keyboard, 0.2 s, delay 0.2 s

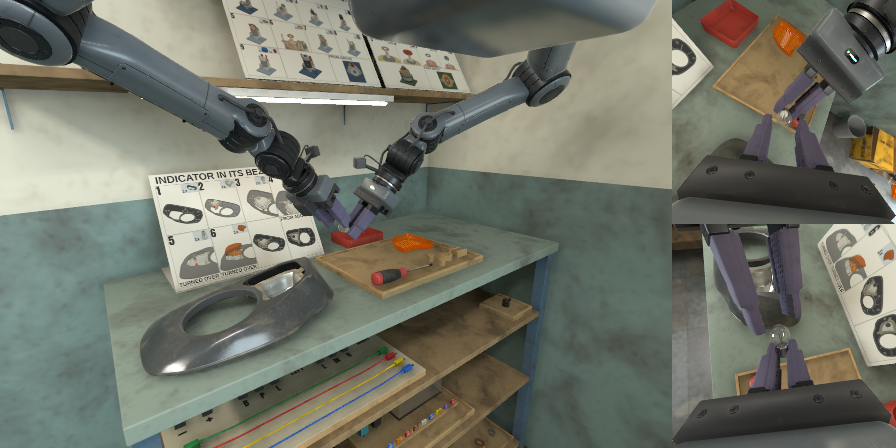R 31 227 773, -61 77 -17, -50 -20 84, 14. L -2 194 744, 51 73 47, 79 -16 -60, 34. Base. Camera 1217, -1 26 96, 100 2 0

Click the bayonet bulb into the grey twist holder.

R> x4 L> d3 f5 w3
